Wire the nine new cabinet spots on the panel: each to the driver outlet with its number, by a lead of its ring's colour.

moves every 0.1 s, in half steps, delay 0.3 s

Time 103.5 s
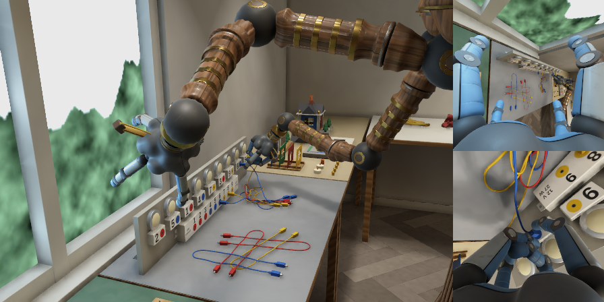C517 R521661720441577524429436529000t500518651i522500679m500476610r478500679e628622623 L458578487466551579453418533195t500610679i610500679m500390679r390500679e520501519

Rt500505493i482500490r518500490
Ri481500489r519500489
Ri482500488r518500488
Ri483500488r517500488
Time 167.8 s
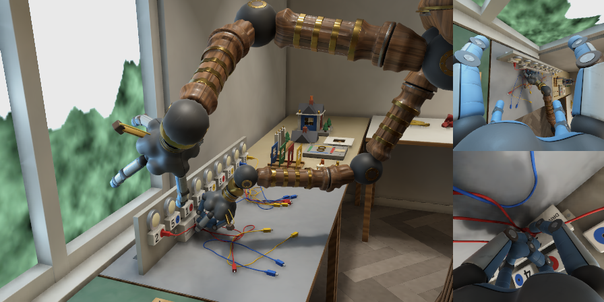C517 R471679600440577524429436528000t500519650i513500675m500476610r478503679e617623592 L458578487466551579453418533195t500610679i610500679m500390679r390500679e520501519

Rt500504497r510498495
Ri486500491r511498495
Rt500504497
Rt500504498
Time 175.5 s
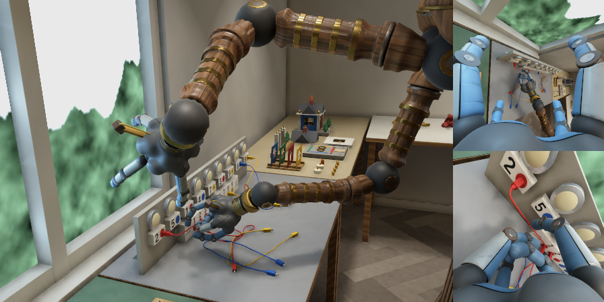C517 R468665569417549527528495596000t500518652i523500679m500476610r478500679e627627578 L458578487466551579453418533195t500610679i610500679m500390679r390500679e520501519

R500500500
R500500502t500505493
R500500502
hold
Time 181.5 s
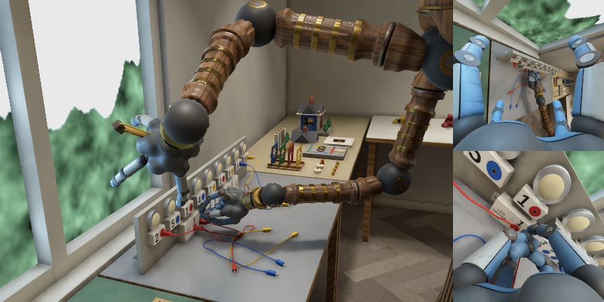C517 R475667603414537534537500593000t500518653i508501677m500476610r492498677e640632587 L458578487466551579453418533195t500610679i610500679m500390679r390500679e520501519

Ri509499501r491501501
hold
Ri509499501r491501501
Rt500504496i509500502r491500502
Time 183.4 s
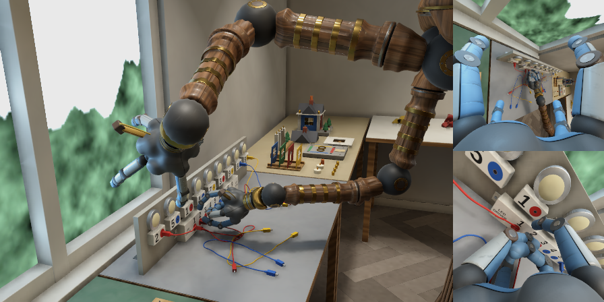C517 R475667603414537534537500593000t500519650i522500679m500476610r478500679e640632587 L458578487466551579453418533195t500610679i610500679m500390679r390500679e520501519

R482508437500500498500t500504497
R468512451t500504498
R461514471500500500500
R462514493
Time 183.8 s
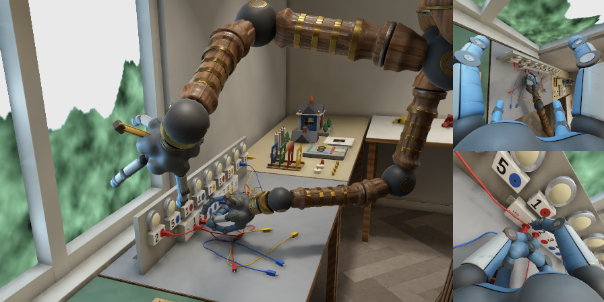C517 R479667591414537534537500593000t500518651i522500679m500476610r478500679e642632585 L458578487466551579453418533195t500610679i610500679m500390679r390500679e520501519

R468512507t500505493
R478510513
R486506510t500505493
R494502506
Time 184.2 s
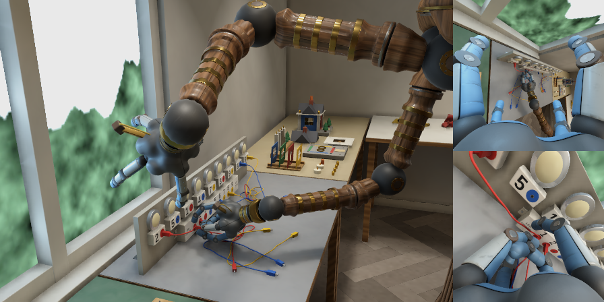C517 R470670584414537535537499593000t500517654i522500679m500477610r478500679e632629582 L458579487466551579453418533195t500610679i610500679m500390679r390500679e520501519

R498498502
Rt500504496
hold
Rt500504497i491500499r509500499
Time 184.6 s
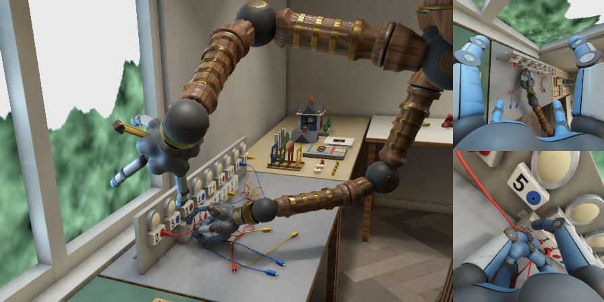C517 R466672586414537535537500593000t500519650i522500679m500476610r478500679e628628581 L458578487466551579453418533195t500610679i610500679m500390679r390500679e520501519

Rt500504497i490500498r511500498
Rt500504498i489500498r512500497
Ri487500495r514500494
Ri488500495r511500495
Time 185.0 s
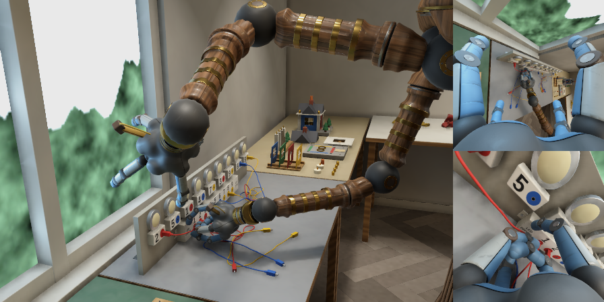C517 R466672586414537534537500593000t500518651i521500679m500476610r479500679e628628581 L458578487466551579453418533195t500610679i610500679m500390679r390500679e520501519

Rt500505493r508500496
Rt500505492
Rt500505493i493500496
hold
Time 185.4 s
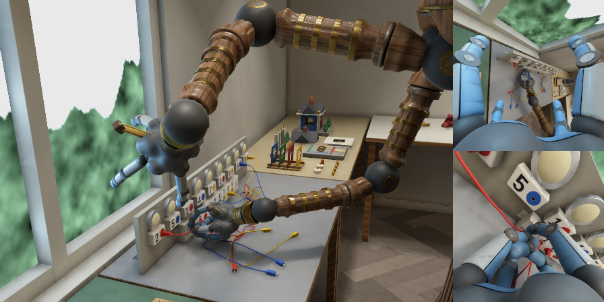C517 R466672586414537534537500593000t500518652i508500676m500476610r493500676e628628581 L458578487466551579453418533195t500610679i610500679m500390679r390500679e520501519

hold
Rt500504496
Rt500504497e494496488
Re497496480
Rt500504497e497496478
Rt500504497
Rt500504498e497496480
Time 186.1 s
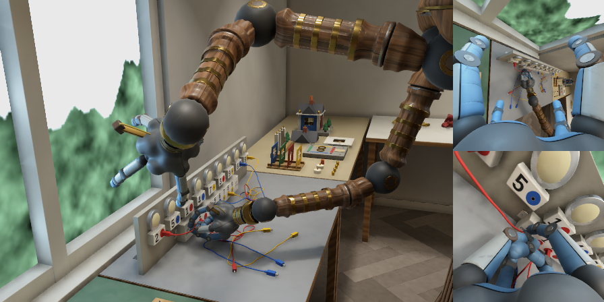C517 R466672586414537534537500593000t500518652i508500676m500476610r493500676e628627580 L458578487466551579453418533195t500610679i610500679m500390679r390500679e520501519

Rt500504496e497496474
Rt500505493e497494476
Re495494478
Re495494476
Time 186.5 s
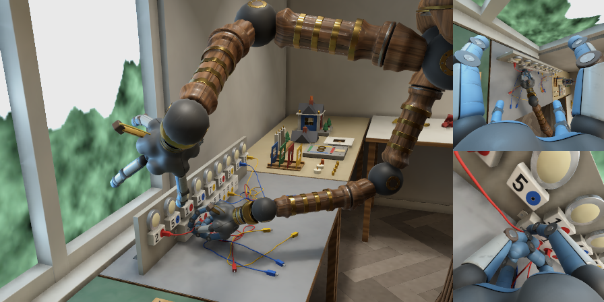C517 R466672586414537534537500593000t500517654i508500676m500476610r493500676e629627576 L458578487466551579453418533195t500610679i610500679m500390679r390500679e520501519

Rt500504495e495494476
Re493492476
Rt500504496e493492474
Re493492472
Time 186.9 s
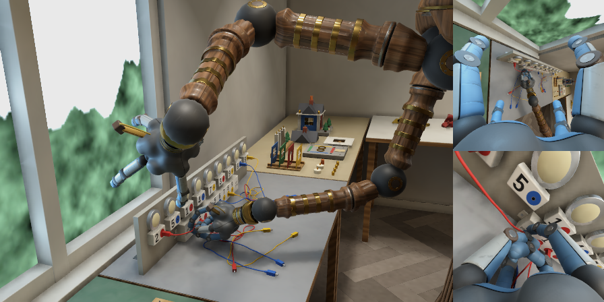C517 R466672586414537534537500593000t500519651i508500676m500476610r493500676e629627571 L458578487466551579453418533195t500610679i610500679m500390679r390500679e520501519

Rt500504497e493490472
Rt500504497e491488472
Rt500504498e491488470
Re491488468
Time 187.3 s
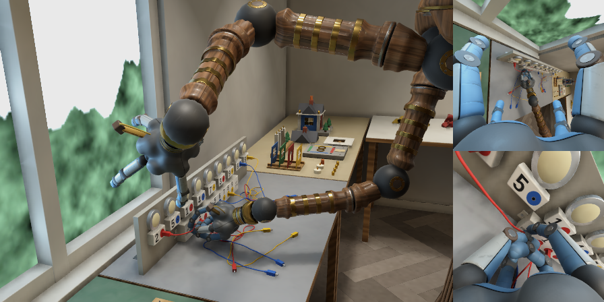C517 R466672585414537534537500593000t500518651i508500676m500476610r493500676e629626566 L458579487466551579453418533195t500610679i610500679m500390679r390500679e520501519

Re489486466
Rt500505493e487484466
R504496502e487482466
Rt500505493e485482463
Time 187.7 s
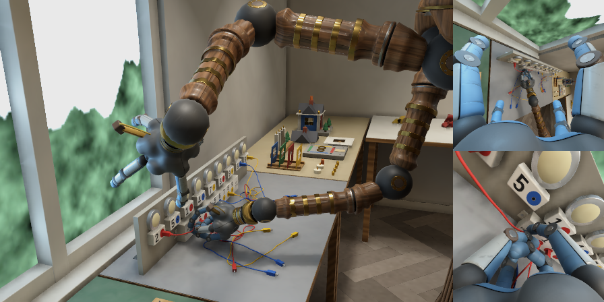C517 R466672586414537534537500593000t500517654i508500676m500476610r493500676e629624560 L458578487466551579453418533195t500610679i610500679m500390679r390500679e520501519

Re483480463
Re481478463
R502498502t500504496e481476463
Re479476465
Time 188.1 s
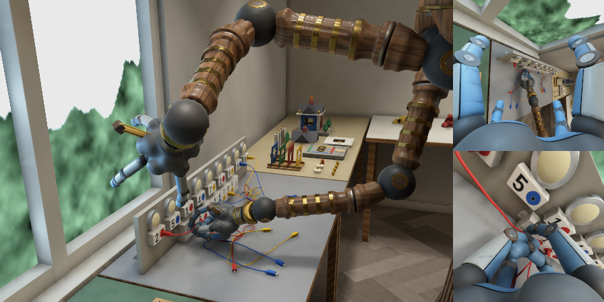C517 R466672586414537534537500593000t500519650i508500676m500476610r493500676e628621553 L458579487466551579453418533195t500610679i610500679m500390679r390500679e520501519

Rt500504497e479474467
Rt500504497e479474467
Rt500504498e479474469
Re479476473
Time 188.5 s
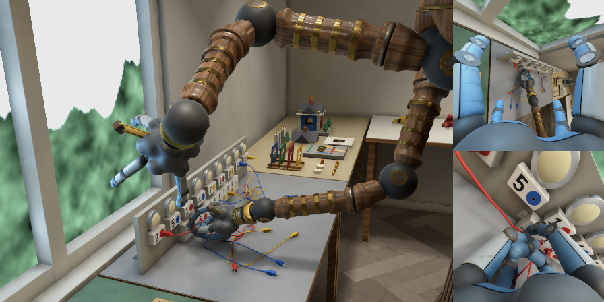C517 R466672586414537534537500593000t500518651i508500676m500476610r493500676e626617545 L458578487466551579453418533195t500610679i610500679m500390679r390500679e520501519

R504496502e479476477
Rt500505493e483480483
R506492508502500504500
R507488516504500508500t500505493
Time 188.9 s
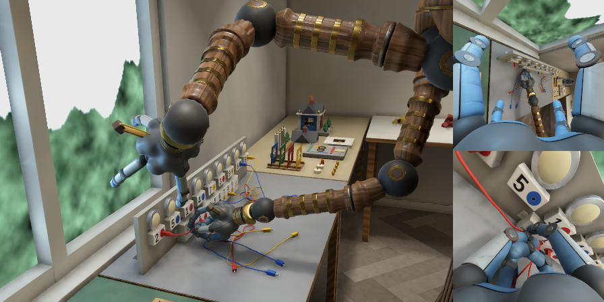C517 R466672585414537534537500593000t500517654i508500676m500476610r493500676e623612539 L458578487466551579453418533195t500610679i610500679m500390679r390500679e520501519

R509484522504500512500
R511482526506500514500
R511482526506500514500t500504496
R511482524506500512500
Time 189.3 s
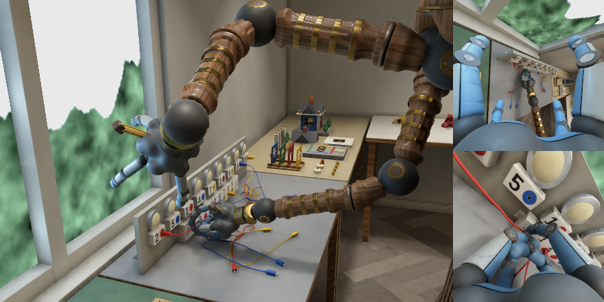C517 R466670587412533535537500593000t500519650i508500676m500476610r493500676e623611536 L458578487466551579453418533195t500610679i610500679m500390679r390500679e520501519

R511486526506502510500t500504497
R513488528504502510500t500504497
R513490528504500510500t500504497
R513492530504500508500t500504498
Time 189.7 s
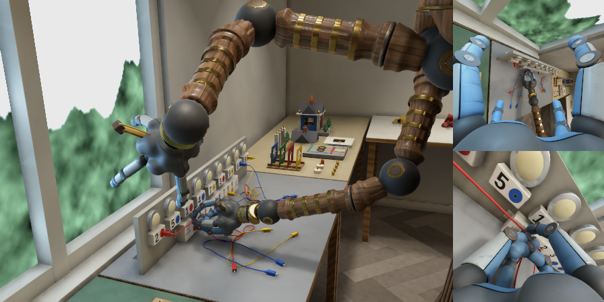C517 R468667592410524535536500593000t500518651i508499676m500476610r493497676e623610535 L458578487466551579453418533195t500610679i610500679m500390679r390500679e520501519

R513492532502502506500t500504496
R513494532502502504500t500505493
R509494520502498504500
R511494520e502510514
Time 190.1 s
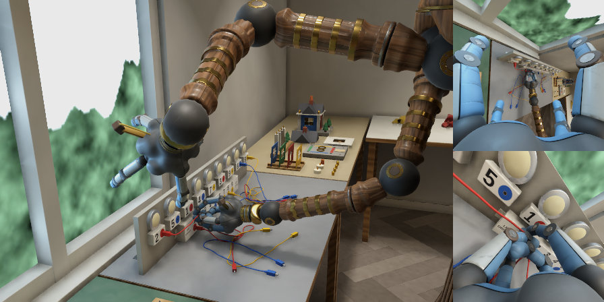C517 R469665596408517536536500593000t500517653i505500675m500476610r494492675e623611536 L458579487466551579453418533195t500610679i610500679m500390679r390500679e520501519

R511496520t500504495e502508512
R509498518e503510516
R511498522t500504496e505512518
R511496520e505512518
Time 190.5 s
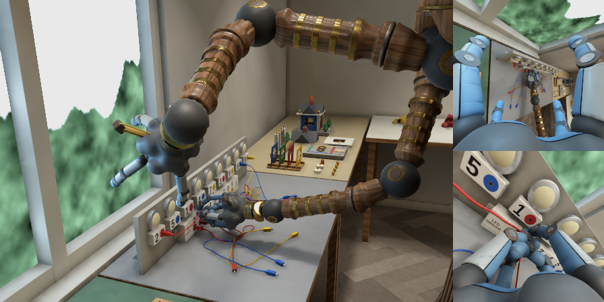C517 R471664603408514536537500593000t500519650i506504675m500476610r493495675e625614539 L458578487466551579453418533195t500610679i610500679m500390679r390500679e520501519

R509496516t500504497e503510516
R508498512t500504497e500504512
Rt500504498e496500506
hold
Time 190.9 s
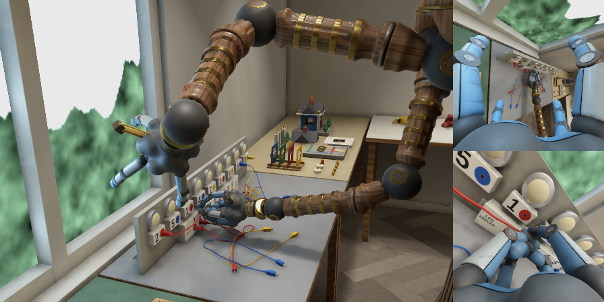C517 R473664607408514536537500593000t500518651i506504675m500476610r493495675e628617543 L458578487466551579453418533195t500610679i610500679m500390679r390500679e520501519

hold
Rt500505493
R506498500498500498500
R512496492496500492500t500505493
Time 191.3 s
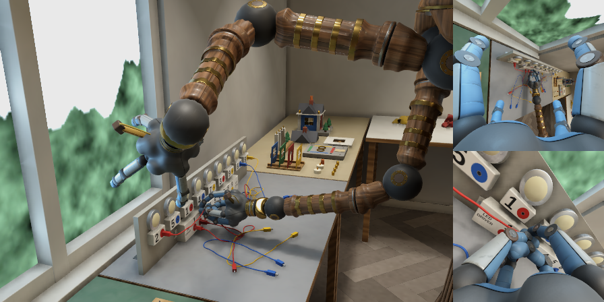C517 R473664608408514536537500593000t500517654i506504675m500476610r493495675e629618544 L458578487466551579453418533195t500610679i610500679m500390679r390500679e520501519

R519494485494502486500
R525492479493502482500e558546572
R527494473493500480500t500504496e548538576
R525498467491498480500t500504497
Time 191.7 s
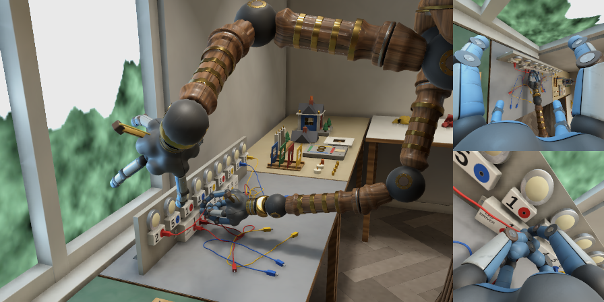C517 R475664607409519536537500593000t500519650i506504675m500476610r493495675e633621547 L458579487466551579453418533195t500610679i610500679m500390679r390500679e520501519

R527500465489500474500
R531502457485500463500t500504497
R530506455481500455500t500504497
R523510457480500453500t500504498
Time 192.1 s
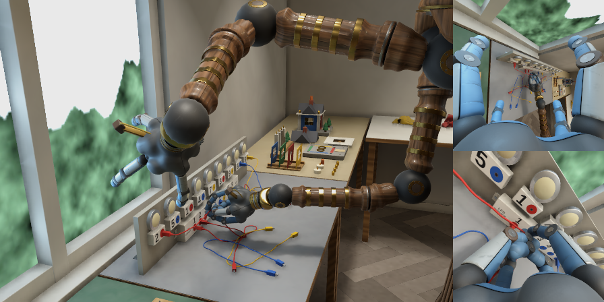C517 R480663601412533535537500593000t500518651i506504675m500476610r493495675e645629562 L458578487466551579453418533195t500610679i610500679m500390679r390500679e520501519

R515514460480500453500t500504496
R511516464482500453500t500505493
R511516466482500453500
R511516466480500453500
